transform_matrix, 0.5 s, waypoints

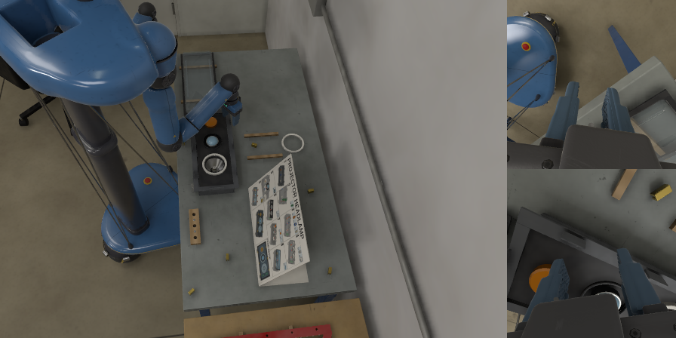R 379 -226 136, 2 0 -100, 0 -100 0, 54. L 408 334 112, 0 -2 -100, 100 0 0, 28. Base. Camera -397 -1027 1587, 39 33 -86, 70 -71 6
right matrix: 1.000 -0.001 0.019 0.379 -0.001 -1.000 0.000 -0.226 0.019 0.000 -1.000 0.136; gripper: 0.054
left matrix: 0.004 1.000 -0.002 0.408 1.000 -0.004 -0.016 0.334 -0.016 -0.002 -1.000 0.112; gripper: 0.028
base: 0.000 0.000 0.000

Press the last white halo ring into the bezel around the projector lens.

right matrix: 1.000 -0.001 0.008 0.500 -0.001 -1.000 -0.004 -0.376 0.008 0.004 -1.000 0.072
